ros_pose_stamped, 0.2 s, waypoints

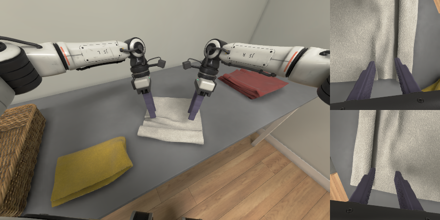R 515 -74 846, -27 18 -95, 96 -4 -28, 44. L 508 98 847, -24 -22 -95, -95 -17 28, 44. Base. Head 6 46. Camera 150 8 1235, 69 7 -72, 10 -100 0
right_pose: {position: {x: 0.5151, y: -0.0739, z: 0.8459}, orientation: {x: -0.720, y: -0.675, z: 0.035, w: 0.160}}
right_gripper: {position: 0.0440}
left_pose: {position: {x: 0.5085, y: 0.0981, z: 0.8470}, orientation: {x: 0.764, y: -0.623, z: -0.022, w: 0.164}}
left_gripper: {position: 0.0440}
base: {forward: 0.0000, left: 0.0000, turn_left: 0.000}
head: {pan: 0.099, tilt: 0.799}

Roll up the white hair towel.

right_pose: {position: {x: 0.5299, y: -0.0772, z: 0.8516}, orientation: {x: -0.760, y: -0.635, z: 0.024, w: 0.133}}
left_pose: {position: {x: 0.5231, y: 0.1010, z: 0.8523}, orientation: {x: 0.802, y: -0.582, z: -0.012, w: 0.138}}
left_gripper: {position: 0.0420}
